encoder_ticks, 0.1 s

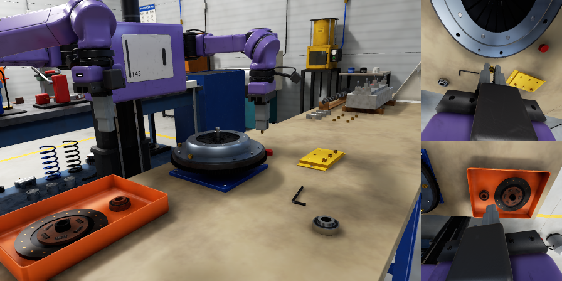R joints 85 83 104 122 -45 -120 65, 410 -344 222, 0 0 -100, 27 -96 0, 0. L joints 91 23 85 84 -56 -105 -73, 536 58 155, 0 1 -100, -23 97 1, 12. Torso joints 789. Base. Camera 997 -664 361, -65 71 -28, 75 66 -5
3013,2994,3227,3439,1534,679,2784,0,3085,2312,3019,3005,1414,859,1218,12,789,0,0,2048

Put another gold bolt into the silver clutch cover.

3011,2994,3226,3440,1531,683,2782,0,3053,2191,3030,2943,1382,871,1117,0,790,0,0,2048
